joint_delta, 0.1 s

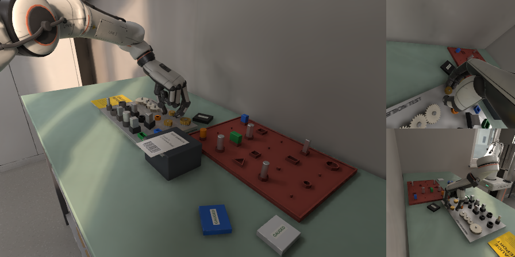R joints -38 62 42 -66 95 71, 739 367 37, 0 0 -100, 60 -80 0, 31, tips 21 41 177, 33 92 178, 9 93 178, -14 58 90, -31 56 81. Torso joints 479. Base. Camera 278 -319 394, 57 68 -46, 78 -63 3

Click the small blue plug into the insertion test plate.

R500500500500500500501t500500500i500500500m500500500r500500503l501500501 B500500500
